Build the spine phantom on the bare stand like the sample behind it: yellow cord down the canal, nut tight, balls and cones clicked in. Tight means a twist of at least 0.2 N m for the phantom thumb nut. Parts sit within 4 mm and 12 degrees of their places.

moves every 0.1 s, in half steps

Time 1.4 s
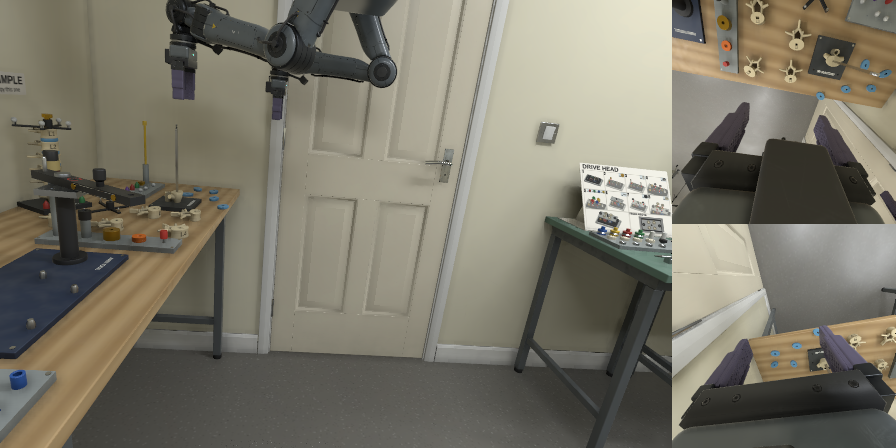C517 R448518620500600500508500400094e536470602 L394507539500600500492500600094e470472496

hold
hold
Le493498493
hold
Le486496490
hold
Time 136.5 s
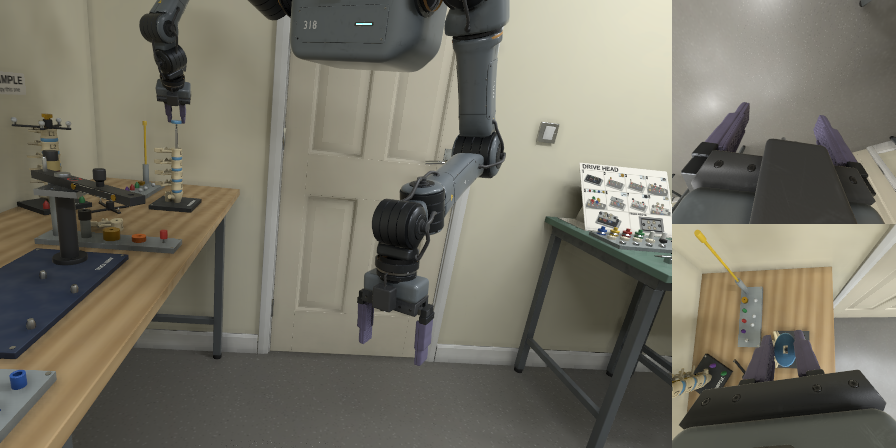C517 R372526582486582555597500524030e397400569 L534595392509599494421511560094e580517467

R502506498
R500510498
R500512500
hold
R500502500
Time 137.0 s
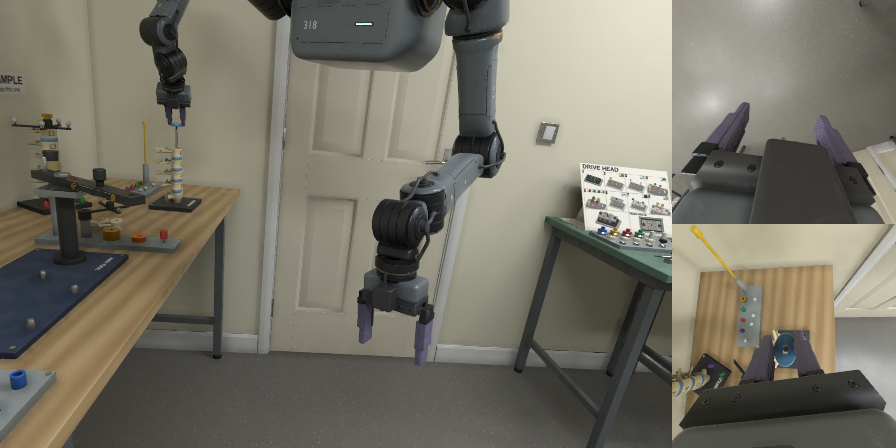C517 R372528582486582555597500524030e396402569 L534595392509599494421511560094e580517467

hold
hold
R500512500
R500522500
R500526500
R500528500
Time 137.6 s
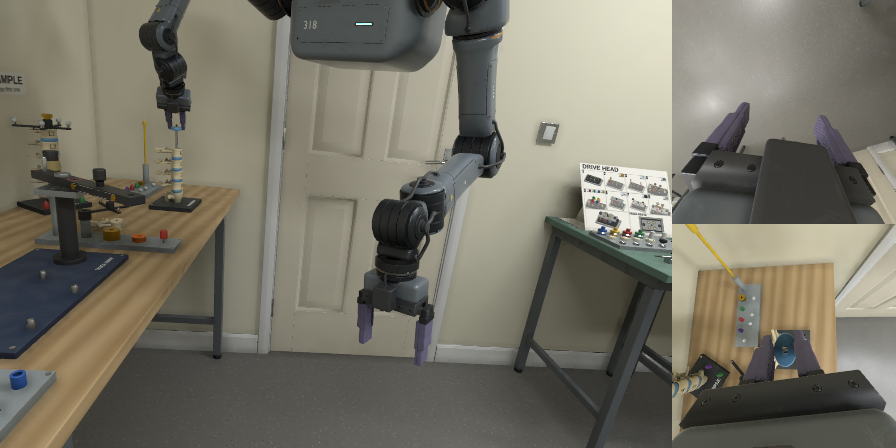C517 R372532582486582555597500524030e394405569 L534595392509599494421511560094e580517467

R500540500
R500546500
R500544500
R500536500
R500530498
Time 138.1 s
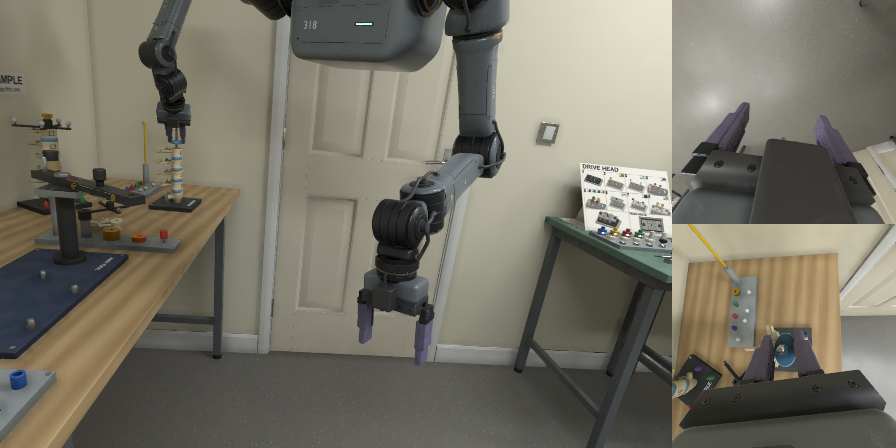C517 R372543582486582555597500524030e389415568 L534595392509599494421511560094e580517467

R500522500500500502514
R500512500
hold
R500502498
hold
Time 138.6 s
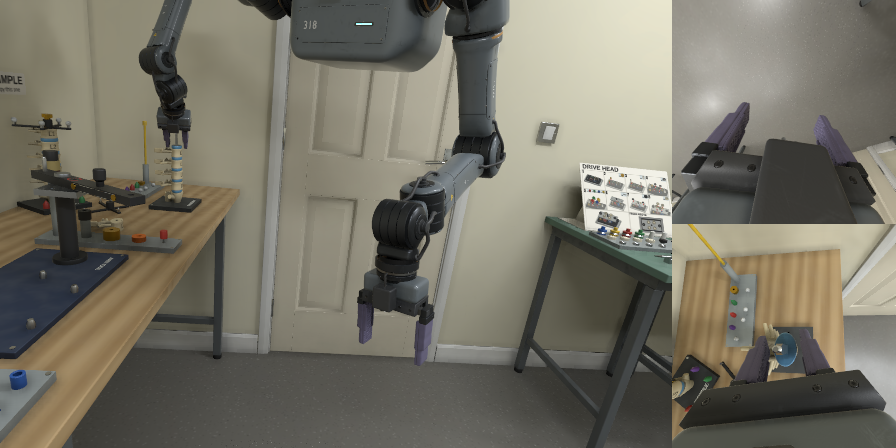C517 R372546582486582555597501524044e388418568 L534595392509599494421511560094e580517467

hold
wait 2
R505482479500498500500
R508468456500496500500
R503478439500486500500
R498498432500474500518
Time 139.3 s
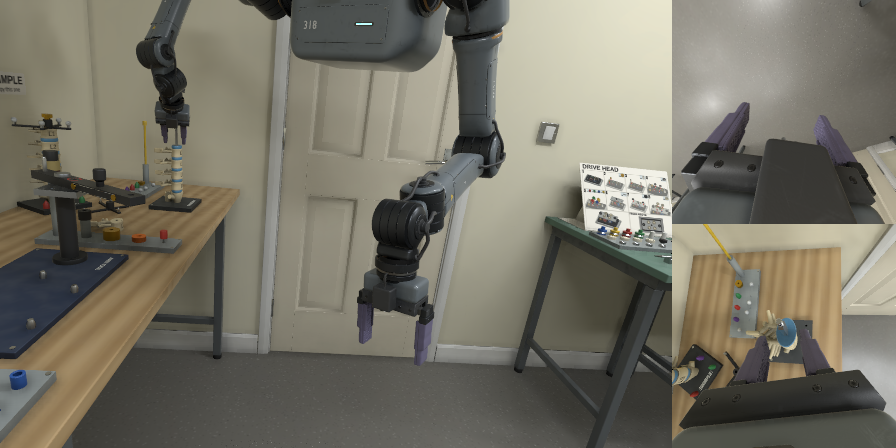C517 R373541574483582554596501529044e388417568 L534595392509599494421511560094e580517467

R493516436500466500500
R488530443500464500500
R486534447502464500500
R486534447500462500500
R488534447500462500500
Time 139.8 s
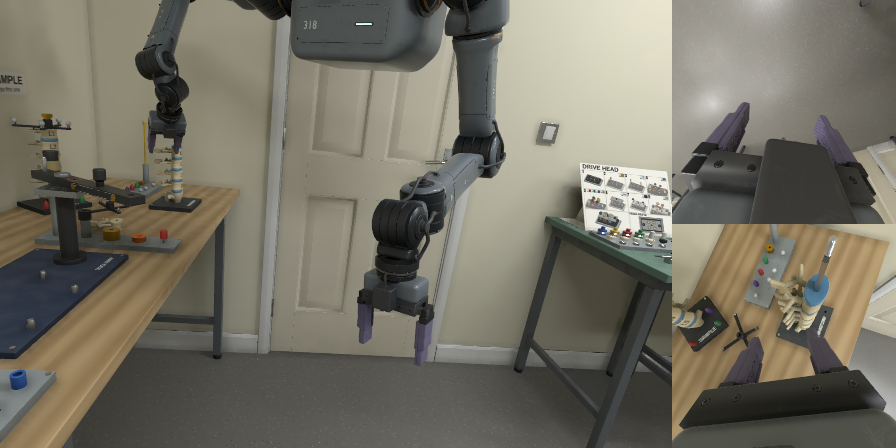C517 R370549557466582546580500559062e384427565 L534595392509599494421511560094e580517467

R488534447500464500500
R486534445500464500500
R486534445500464500500
R488534445500464500500
R490534445498462500500
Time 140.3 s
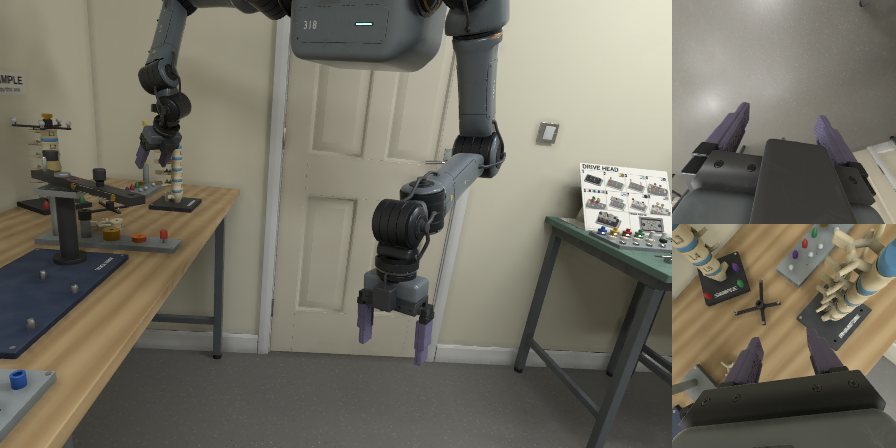C517 R366558543453582532555499583062e382437563 L534595392509599494421511560094e580517467

R488534445498462500500
R488532445500464500500
R490534445500464500500
R490534445498462500500
R490534445498462500500
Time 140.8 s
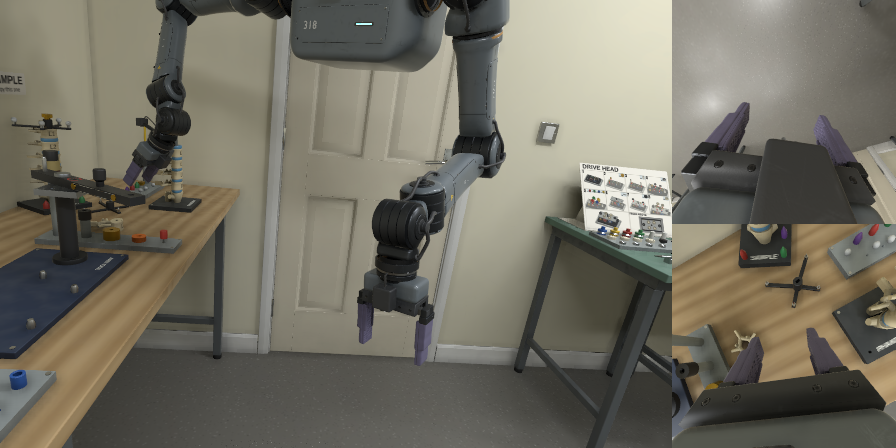C517 R363568528445582514523500597062e381444562 L534595392509599494421511560094e580517467

R490532445498462500500
R492534443500462500500
R492534445500464500500
R492532447498466500500
R493530453498468500500
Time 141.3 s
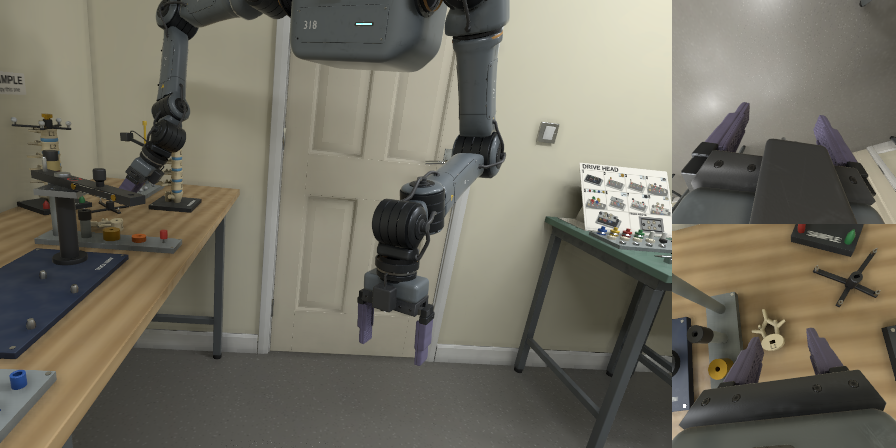C517 R360577513443582494489500599062e382454561 L534595392509599494421511560094e580517467

R495532464500474500500
R497534476500484500500
R498522488498492500500
hold
hold
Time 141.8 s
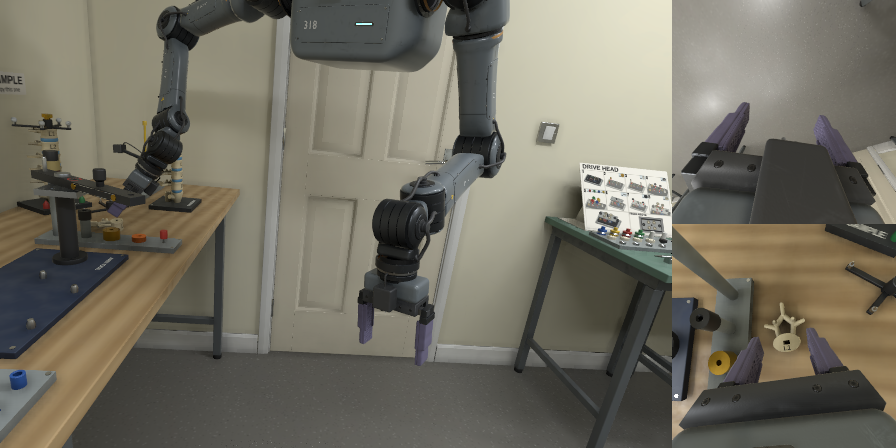C517 R359583507444582486476500597062e383460559 L534595392509599494421511560094e580517467

hold
R502500500
hold
hold
hold
R500520500500504500500e498516488
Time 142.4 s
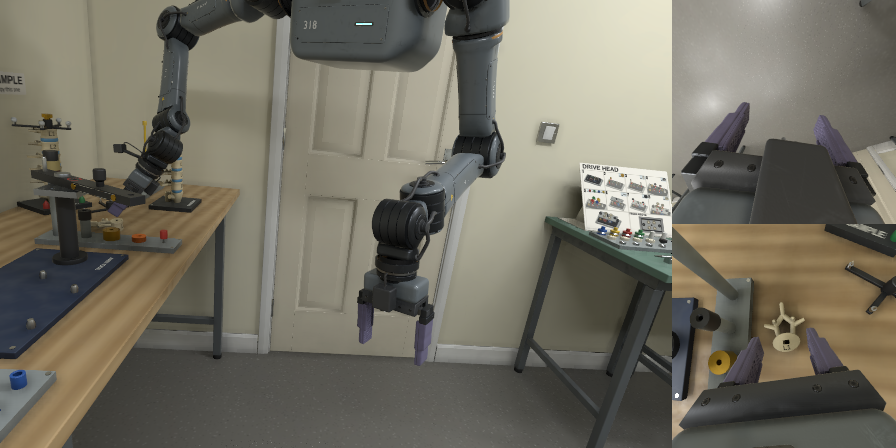C517 R360583507444582486476500597062e383460559 L534595392509599494421511560094e580517467

R500540500500506500500
R502542498500506500500
R502534502502506500500
R500526500
R500520500
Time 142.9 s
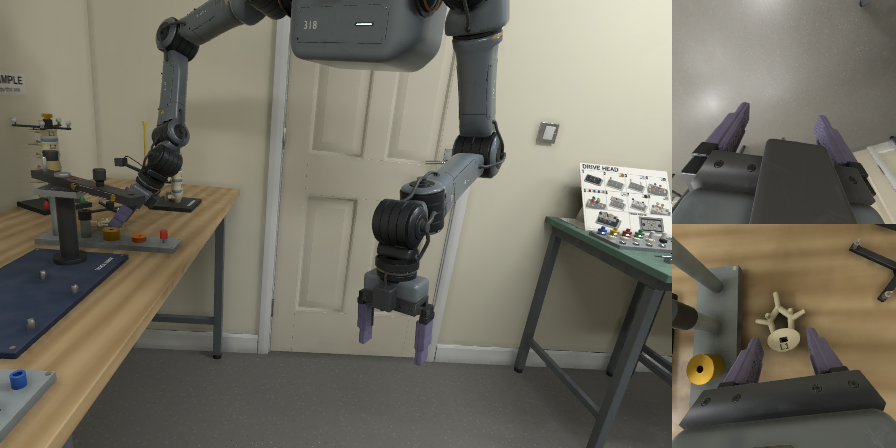C517 R360593507444582489481499598062e384469555 L534595392509599494421511560094e580517467

R500512500
hold
R498500500
R500500500500500500460
R500500500500500500460
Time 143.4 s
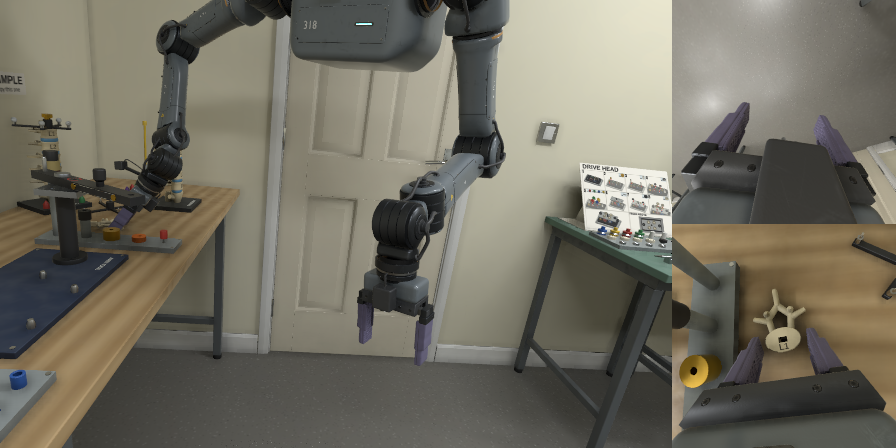C517 R360595507444582489481499598062e384470555 L534595392509599494421511560094e580517467

R500500500500500500460
R500500500500500500460
R500500500500500500460
R500500500500500500490
R500500500500500500490
R500500500500500500490
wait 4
R501476510
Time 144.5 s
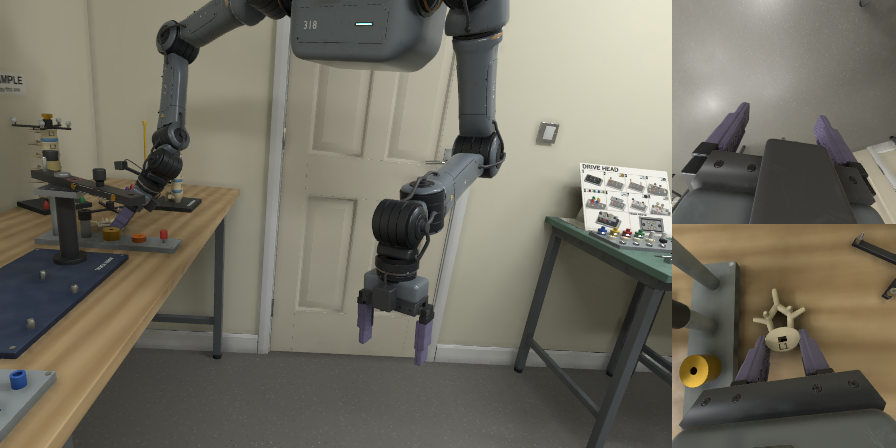C517 R360594507444582489481500598042e384470555 L534595392509599494421511560094e580517467

R501448522500502500500
R502432542
R505428560500502500500
R506424570500504500500
R506422570
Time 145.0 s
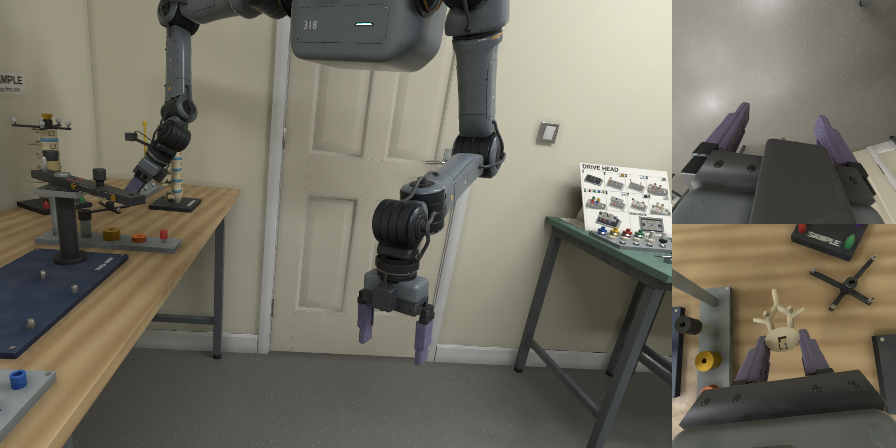C517 R361574521443582491483500599042e382450562 L534595392509599494421511560094e580517467

R506422570500504500500
R506424570
R506424570500504500500
R506422570
R506424570500504500500
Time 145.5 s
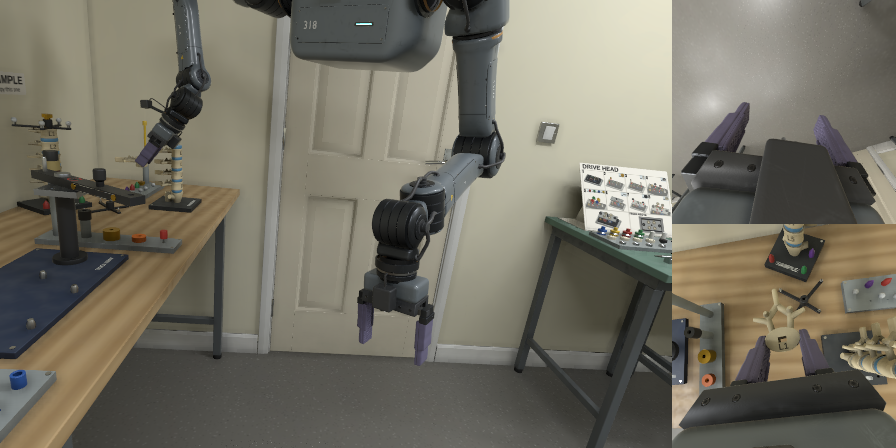C517 R363553541443582493486499599042e384424565 L534595392509599494421511560094e580517467

R506424570
R506424570500502500500e521420489
R505424572500504500500e527424490
R505428576e524432486
R507434578500504502500
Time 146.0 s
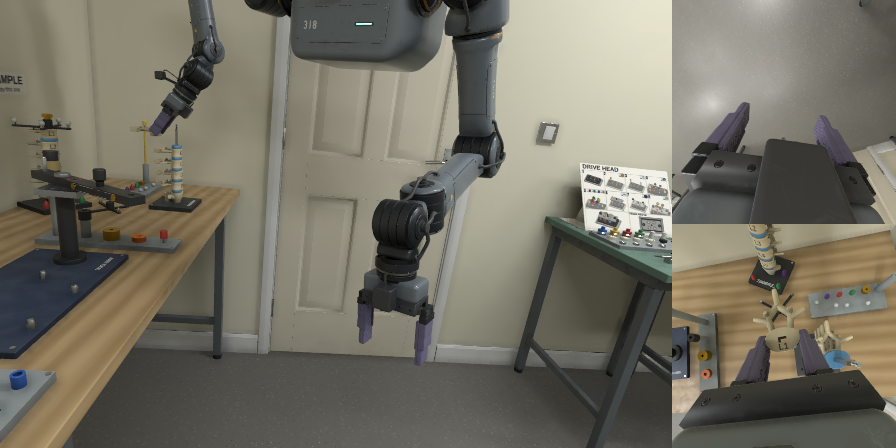C517 R365532561443582495490499599042e390402561 L534595392509599494421511560094e580517467

R508444580500504502500
R507456578500504500500
R506470566
R503482550500502500500
R502492528
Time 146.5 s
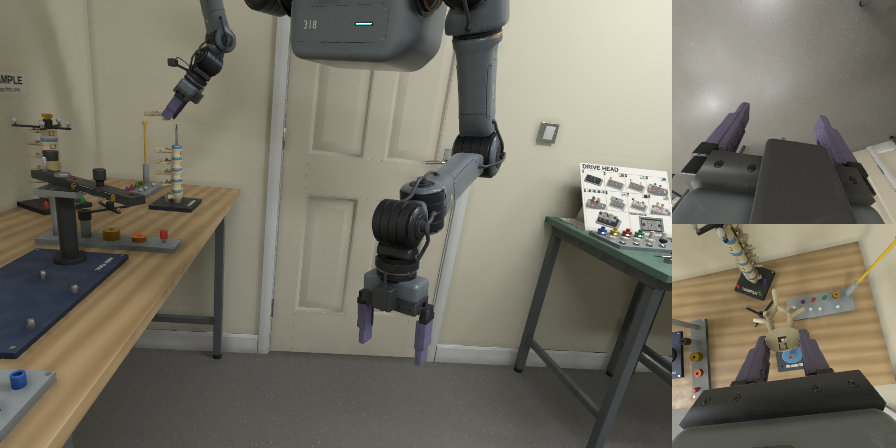C517 R367523578443582496493499600042e392396560 L534595392509599494421511560094e580517467

hold
hold
hold
hold
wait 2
R516504502501504504500
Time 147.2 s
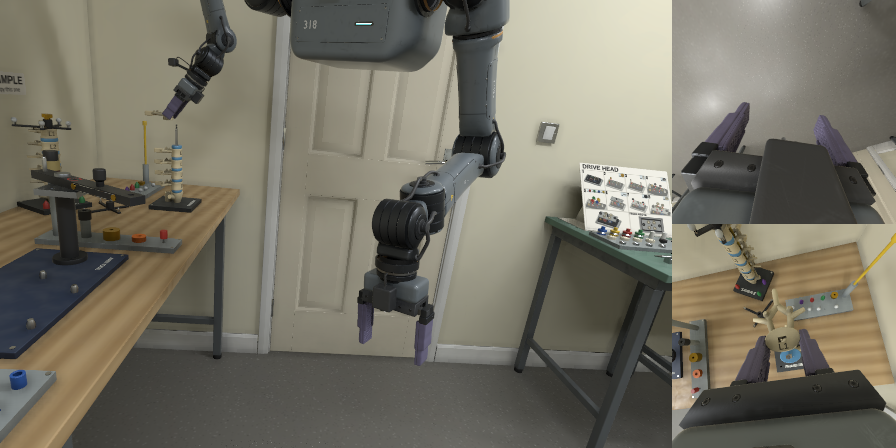C517 R367523579442582496493499600042e393396560 L534595392509599494421511560094e580517467

R533506503501508508500
R531506502
R518506501
R508508501
R502510502498500500500
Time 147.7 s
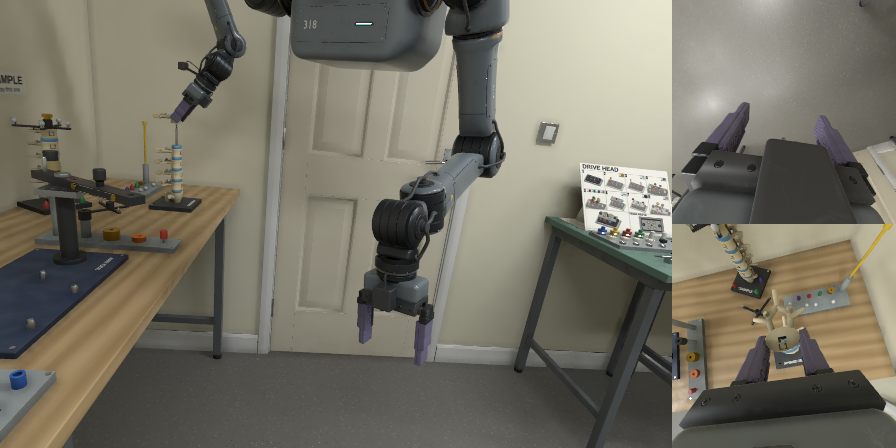C517 R373525579440580498496499600042e392401563 L534595392509599494421511560094e580517467

hold
hold
R500500500
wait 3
R500502500
R500504500
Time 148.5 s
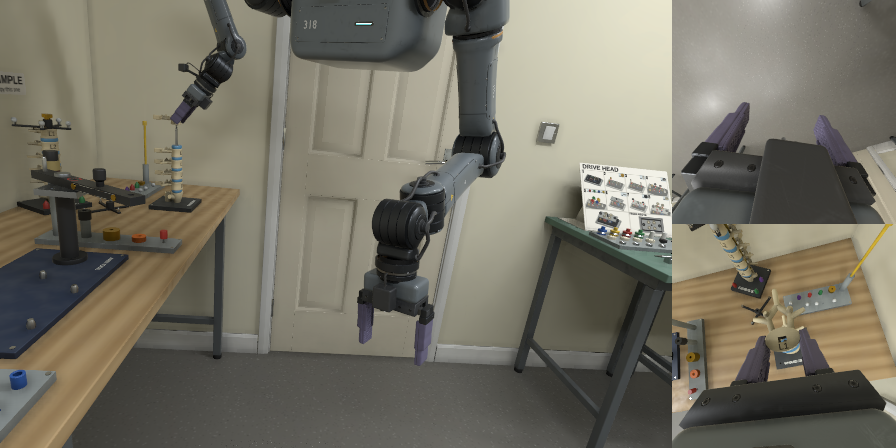C517 R373526579440580498496500600042e392402564 L534595392509599494421511560094e580517467

R500508500
R498514500
hold
hold
hold
hold
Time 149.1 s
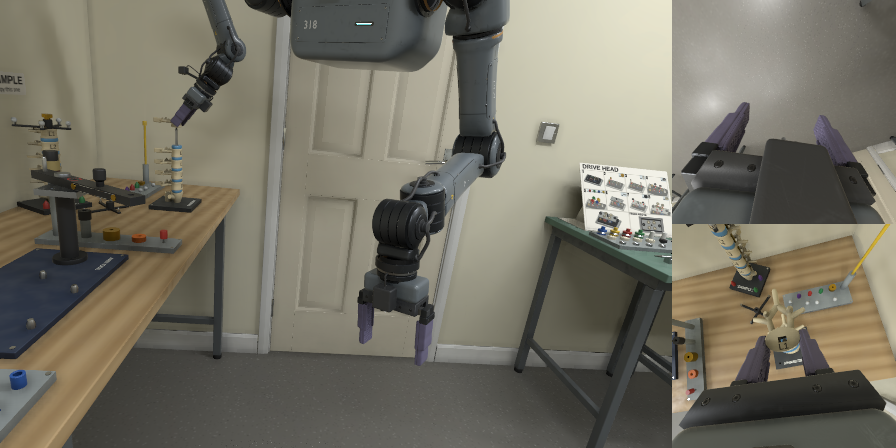C517 R373528579440580498496500600042e391404564 L534595392509599494421511560094e580517467

R500512500
R500526500
R500534500
R498536498
R498542500
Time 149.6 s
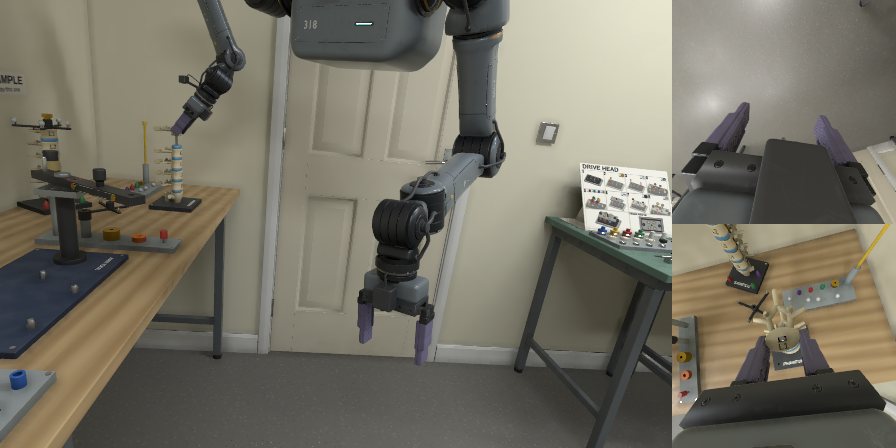C517 R373536579440580498496500600042e389411566 L534595392509599494421511560094e580517467

R498544500
R500538498
R498528498500500502513
R498514500
hold
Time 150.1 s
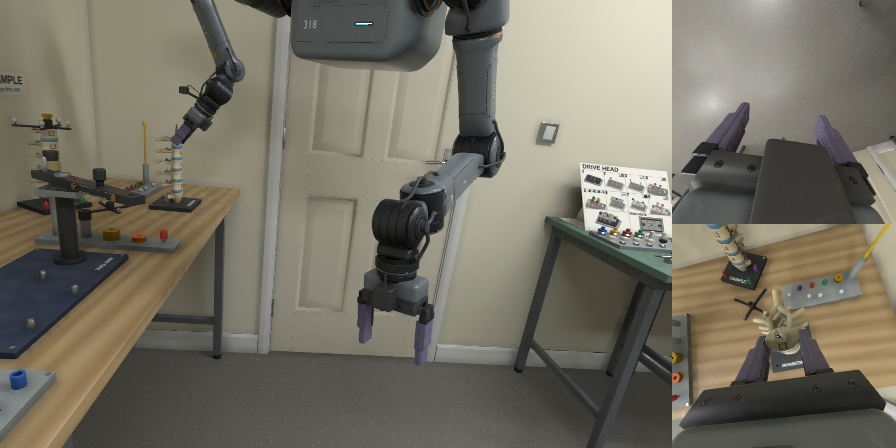C517 R373543579439580498496500600042e387420568 L534595392509599494421511560094e580517467

hold
hold
R500502500
hold
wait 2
R518482501
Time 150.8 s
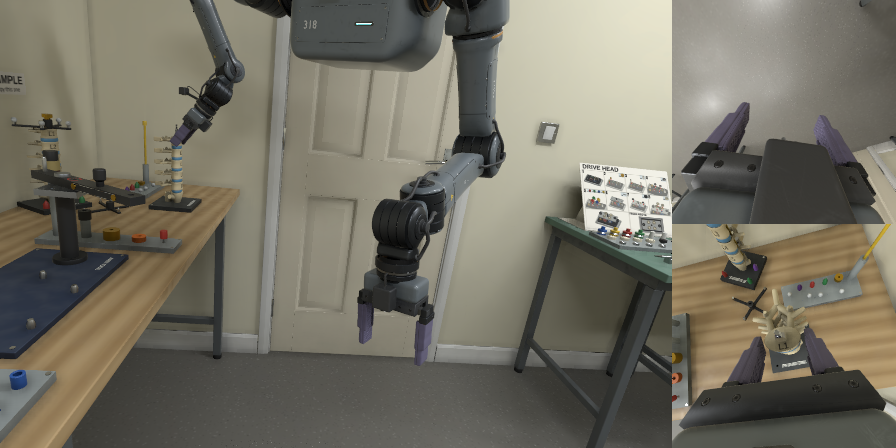C517 R373543579440580498496500600055e387420568 L534595392509599494421511560094e580517467

R535460507
R530440522500504502500
R509428537501508504474
R480432556501512506500
R460448571501514506500
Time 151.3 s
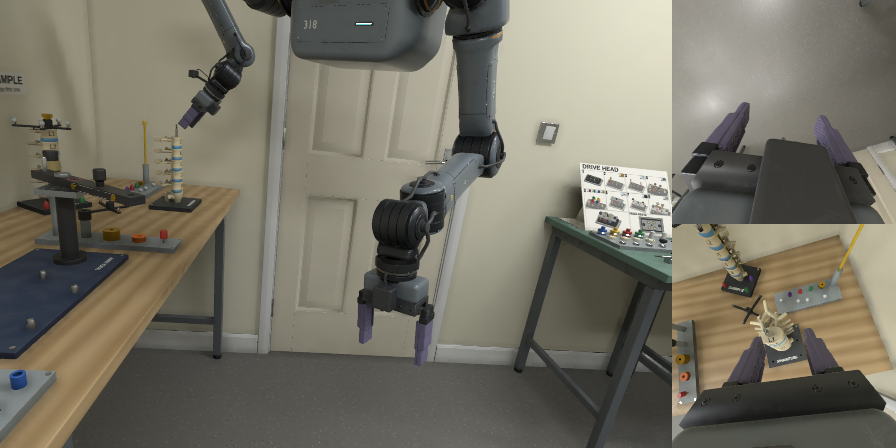C517 R377528587438578502502499600055e389410566 L534595392509599494421511560094e580517467

R447468579501514506500
R439484582501512506500
R435494582501512506500e505504509
R433498579501514508500e503510510
R428498573503514508500
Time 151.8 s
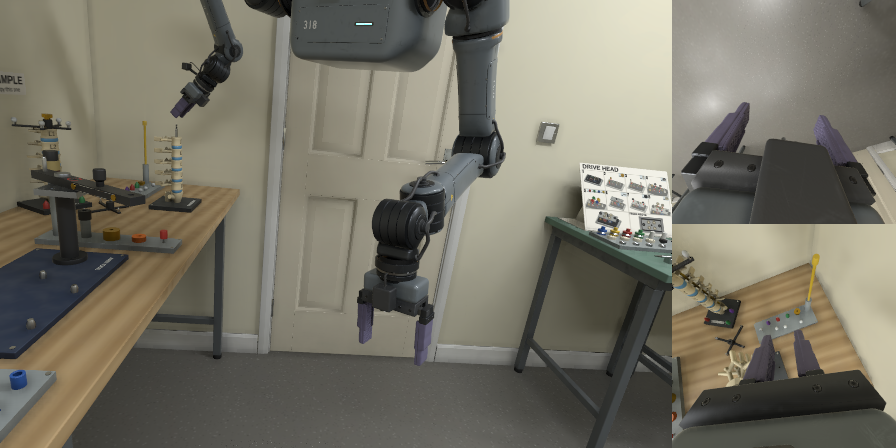C517 R360523609434574510514499599029e390409566 L534595392509599494421511560094e580517467

R423498570503514506500
R419498565501514506500
R416500559501514506500
R413502553501514506500
R410500550503514508500
